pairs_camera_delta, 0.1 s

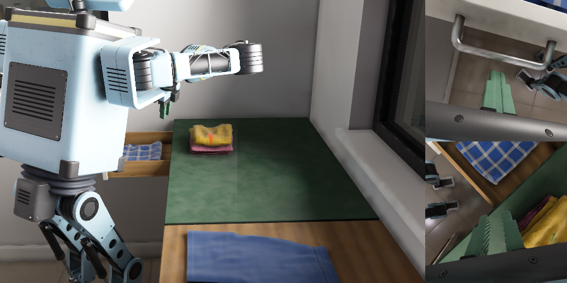R -179 -105 1738, -14 76 63, 45 -52 73, 20. L -515 49 1978, 37 85 38, 7 38 -92, 0. Base. Camera 1533, 0 -93 -38

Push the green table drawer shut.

R: position x=+0 y=+0 z=+0 | L: position x=+18 y=+10 z=+6 rotation rx=+0.1 ry=-0.1 rz=+0.0 | base forward=+0 left=+0 turn_left=+0.0
